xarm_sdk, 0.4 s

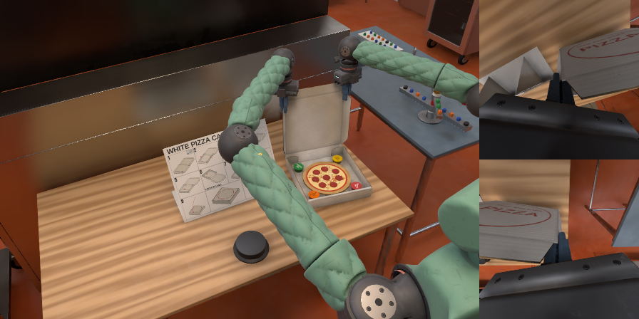R 979 -94 1102, -9 0 -100, 36 -93 -3, 2. L 973 174 1099, -9 0 -100, -48 -87 4, 2. Base. Camera -331 587 2023, 75 -12 -65, -22 -97 -6
right.set_servo_cartesian([978.9, -93.7, 1101.7, -178.2, 4.6, 21.4])
right.set_gripper_position(16)
left.set_servo_cartesian([972.6, 173.7, 1099.2, 177.4, 4.3, -29.2])
left.set_gripper_position(16)
base.move(0.0, 0.0, 0.0)

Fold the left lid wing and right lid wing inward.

right.set_servo_cartesian([978.5, -84.9, 1101.6, -181.0, 5.0, -7.1])
right.set_gripper_position(0)
left.set_servo_cartesian([970.5, 165.5, 1099.5, 179.9, 4.9, -0.8])
left.set_gripper_position(7)
